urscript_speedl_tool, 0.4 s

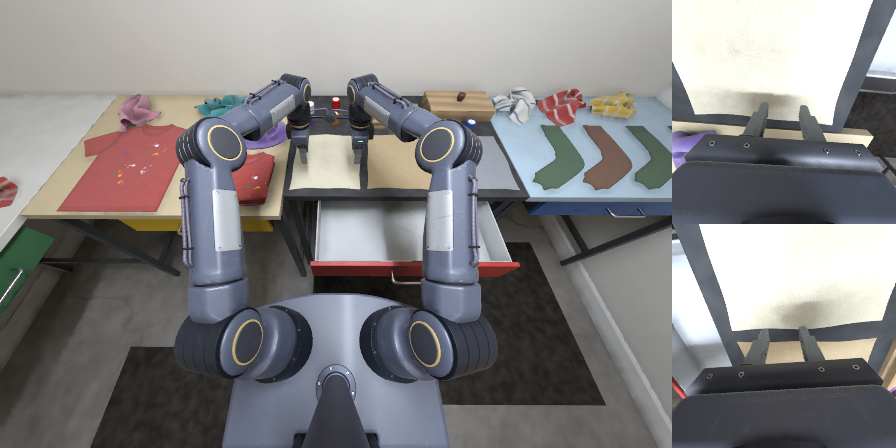R 74 564 601, 0 100 0, 0 0 100, 43. L -109 565 604, 0 100 0, 1 0 -100, 44. Base. Head 0 60. Camera 1427, 0 87 50, 100 0 0

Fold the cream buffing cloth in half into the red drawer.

speedl(in_tool([0.002, -0.002, -0.003, -0.01, 0.00, 0.00]), a=5) # right
rq_move(156) # right
speedl(in_tool([-0.001, 0.005, -0.003, 0.01, 0.00, 0.00]), a=5) # left
rq_move(153) # left
set_base([0.097, 0.039, -0.001])
set_head([0.00, 0.00])
